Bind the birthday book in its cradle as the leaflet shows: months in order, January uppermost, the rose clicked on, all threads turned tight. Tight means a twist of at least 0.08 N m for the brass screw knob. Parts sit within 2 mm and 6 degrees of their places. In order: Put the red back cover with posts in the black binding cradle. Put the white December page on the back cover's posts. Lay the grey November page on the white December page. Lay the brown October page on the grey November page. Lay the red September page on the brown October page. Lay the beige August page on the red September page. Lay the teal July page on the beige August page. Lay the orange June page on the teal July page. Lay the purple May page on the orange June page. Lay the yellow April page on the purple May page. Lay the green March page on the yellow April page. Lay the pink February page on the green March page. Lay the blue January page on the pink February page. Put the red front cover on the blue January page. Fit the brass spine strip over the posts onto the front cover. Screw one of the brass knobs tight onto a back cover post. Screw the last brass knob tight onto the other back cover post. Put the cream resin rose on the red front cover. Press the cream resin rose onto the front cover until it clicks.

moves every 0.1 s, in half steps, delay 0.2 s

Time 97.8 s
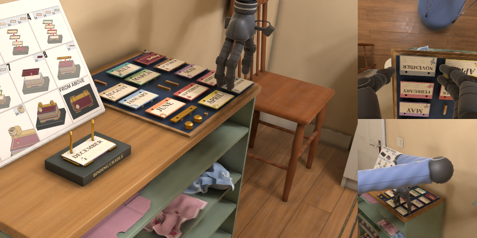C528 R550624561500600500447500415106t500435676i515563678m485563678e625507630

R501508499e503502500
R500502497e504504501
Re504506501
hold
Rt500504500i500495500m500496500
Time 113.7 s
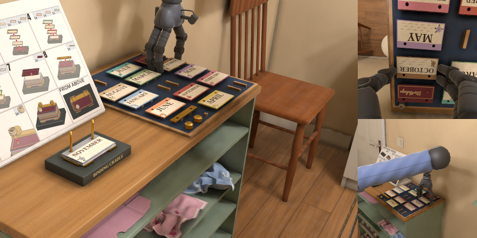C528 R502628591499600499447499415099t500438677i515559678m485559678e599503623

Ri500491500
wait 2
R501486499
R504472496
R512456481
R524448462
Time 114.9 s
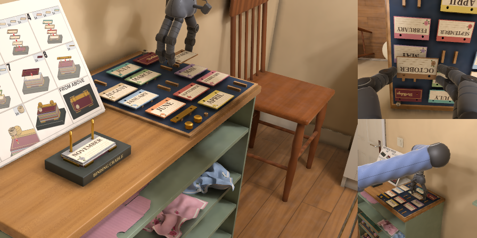C528 R510615577499600500447500415095t500439676i515557678m485557678e603498623

R511478389e451480474
R491486387e432480465
R476490389e420480457
R467492390e414484452
R465492390e414486449
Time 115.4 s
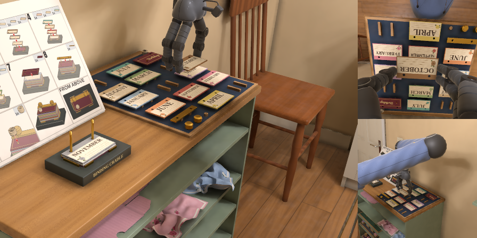C528 R513610549499600501447501415095t500439676i515557678m485557678e593491616

R463494391e415490445
R463494391e418490442
R463494391e418494439
R463492391e420496436
R465494393e424498435
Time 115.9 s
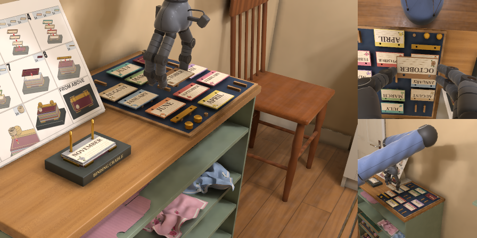C528 R503609521500600501447501415095t500439676i515557678m485557678e569485601

R463494391e427500432
R462494393e431500430
R459494396e434502424
R455496398e435504423
R450498401e436508421
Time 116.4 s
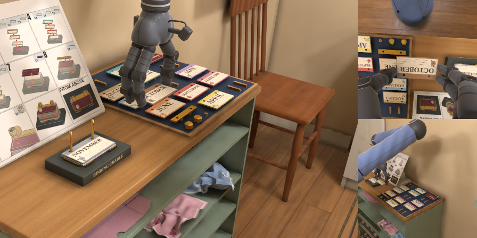C528 R492608493500600501447501415095t500439676i515557678m485557678e547483580

R444500404e439510418
R441502407e445512418
R445504418e452514425
R451504429e461514435
R463502445
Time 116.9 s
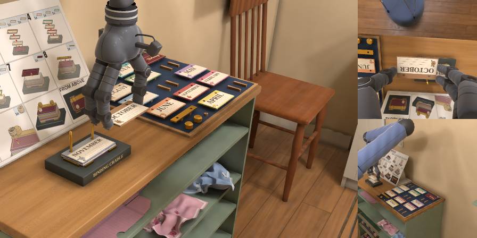C528 R477608467501600501447501415095t500439676i515557678m485557678e530484557

R475502462
R486502477
R492500488
hold
hold
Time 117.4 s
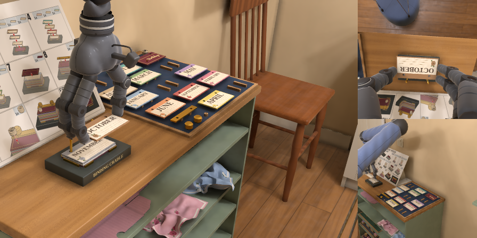C528 R469610457500600500447501415095t500439676i515557678m485557678e523486544

hold
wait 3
R494502500500498500500
R489504503
R482504508500498500500
R479502511
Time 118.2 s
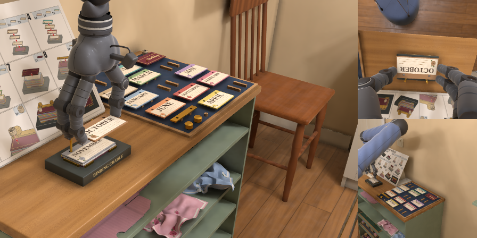C528 R468610457500600500448500415095t500439676i515557678m485557678e522487544

R481502509
R483502507
R489502503
R493504502
R497504500
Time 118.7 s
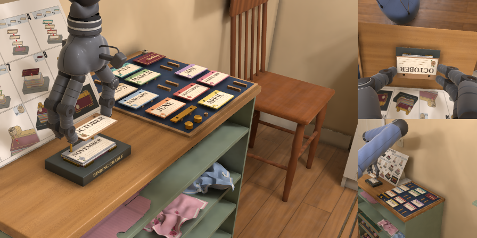C528 R463611460500600500448500414095t500439676i515557678m485557678e522488544

R501504499
R501504499
R501504499e497502494
R500504497
R500504497
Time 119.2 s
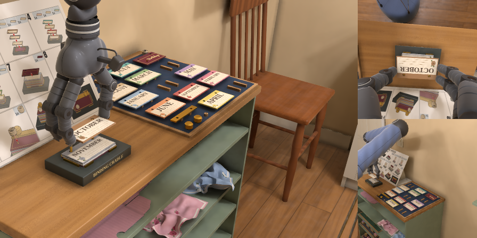C528 R462613460500600500448500414095t500439676i515557678m485557678e521489544

R500504497
hold
R504500496
R506500497
R504500498
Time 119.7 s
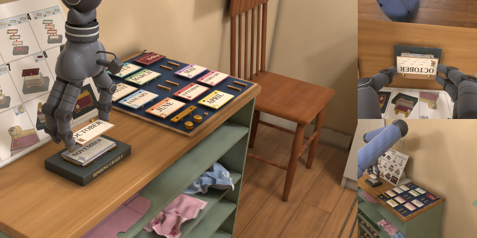C528 R462614460500600500448500414095t500439676i515557678m485557678e521490544

R501500501
R500502500
R499502499
hold
R501500496
